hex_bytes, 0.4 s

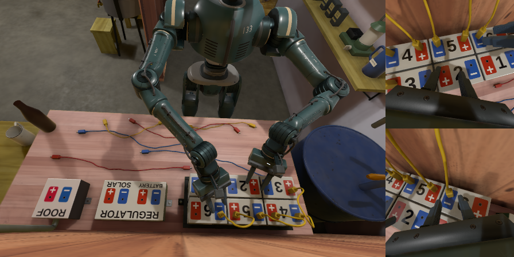R 122 629 66, 30 77 -56, -87 -1 -49, 39. L 262 624 138, -18 83 -53, -90 8 44, 43. Base. Camera 836, 5 87 49, 100 -6 0

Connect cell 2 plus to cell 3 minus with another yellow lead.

62A71E633850704732A4249588E6F3813567A9C9CD800800800
